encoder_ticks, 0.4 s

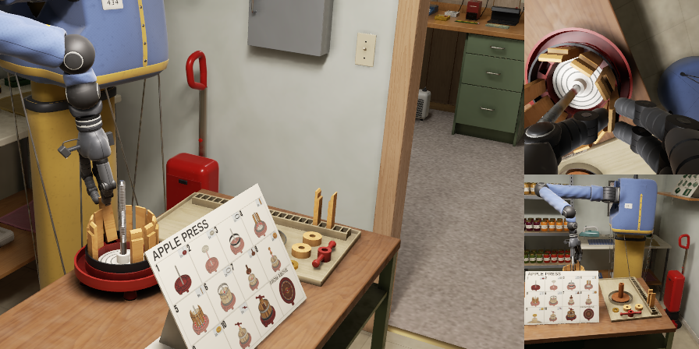R joints 104 75 -121 126 -66 -6 -26, 559 -432 195, 8 12 -99, -96 28 -4, 3, tips 0 -13 176, 15 13 178, -15 12 178. Torso joints 845. Camera 1909 -1496 948, -58 72 -37, 77 64 5
3234,2898,672,3477,1302,1979,1756,3,0,-13,176,15,13,178,-15,12,178,845

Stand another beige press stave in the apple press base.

3226,2897,671,3478,1309,1968,1754,0,0,-2,172,15,4,174,-15,4,175,845
